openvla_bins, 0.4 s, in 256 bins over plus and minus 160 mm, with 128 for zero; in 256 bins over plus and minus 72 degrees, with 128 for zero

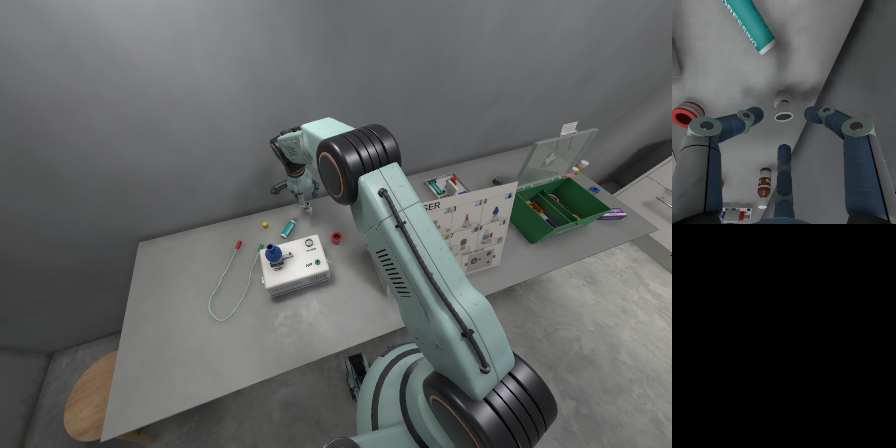R -114 -96 842, 8 48 87, -5 -87 48, 54, tips 0 -35 146, 30 17 147, -30 18 146. Base. Camera 730, 0 -57 -82

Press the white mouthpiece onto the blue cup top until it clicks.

128 146 155 128 128 128 80 128 131 128 124 125 127 130 126 128 128 128 128
